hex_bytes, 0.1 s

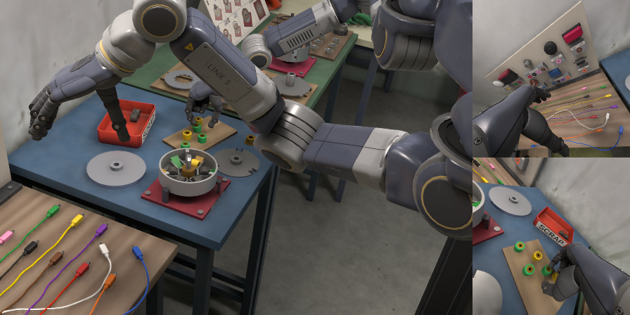R -15 763 1211, -1 100 0, -99 -1 13, 18, tips 15 24 124, 15 69 125, 7 44 74, -10 40 66, -22 39 60. L -182 466 691, 0 100 0, 100 0 -8, 96, tips 15 12 123, 21 -106 124, 4 -106 125, -13 -107 122, -28 -104 102. Base. Camera 803, 6 58 81, 100 -9 0

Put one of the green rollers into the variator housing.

7FC832812800800800CEA8008008008008008008008008008008008008008008008017F9804800800800000800800800800800800800800800800800800800800800800800800
